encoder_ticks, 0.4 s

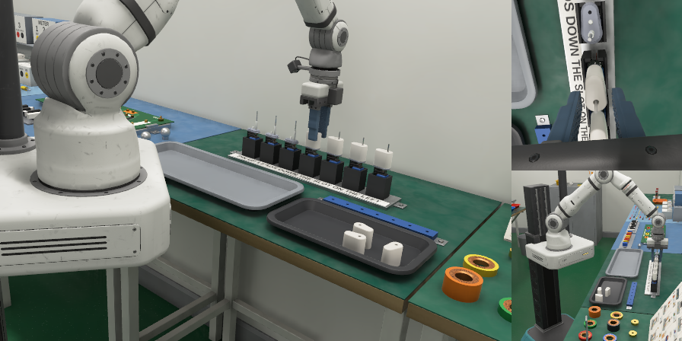R joints -32 42 94 0 45 -95, 553 310 911, 0 0 -100, 80 60 0, 31. Torso joints 528. Base. Camera 97 -739 1212, 27 90 -33, 96 -26 7
1681,2524,3112,2047,2556,972,31,528,0,0,2048

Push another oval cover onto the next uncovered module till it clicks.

1703,2439,3136,2047,2617,945,31,528,0,0,2048
